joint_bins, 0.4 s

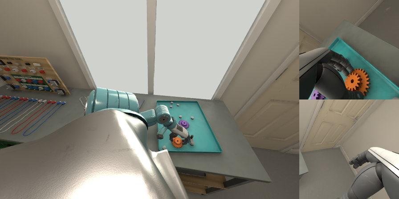R joints 120 26 -61 98 80 -114 66, 459 -111 506, 0 0 -100, 100 0 0, 96, tips 15 -12 123, 21 106 124, 4 106 125. L joints -19 27 11 133 41 -71 -17, 330 282 26, 0 0 -100, -88 47 0, 48, tips 15 -15 124, 24 -78 125, 6 -79 125. Torso joints 315. Base. Head 71 42. Camera 92 79 578, 24 71 -66, 95 -32 0

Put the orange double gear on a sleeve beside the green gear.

128 128 128 128 128 128 128 255 128 128 128 128 128 128 128 128 128 128 128 128 128 128 128 128 68 128 121 128 128 136 128 128 136 129 128 128 128 128 128 128
